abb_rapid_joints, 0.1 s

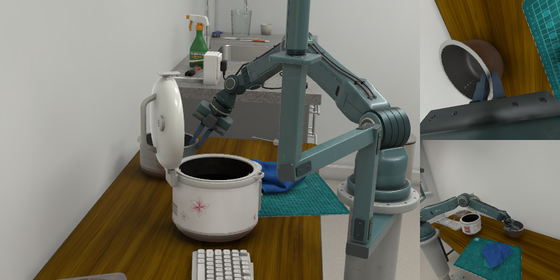R joints 35 66 59 -30 31 58, 630 -293 850, 50 16 -85, -81 -26 -53, 11. Camera -334 1418 1444, 45 -85 -28, -88 -48 2
MoveAbsJ [35.0,65.7,58.9,-29.5,31.3,58.1], vmax, fine, tool0;
g_MoveTo 11.0;

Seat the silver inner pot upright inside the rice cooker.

MoveAbsJ [35.1,65.2,59.0,-29.7,31.5,58.2], vmax, fine, tool0;
g_MoveTo 0.0;
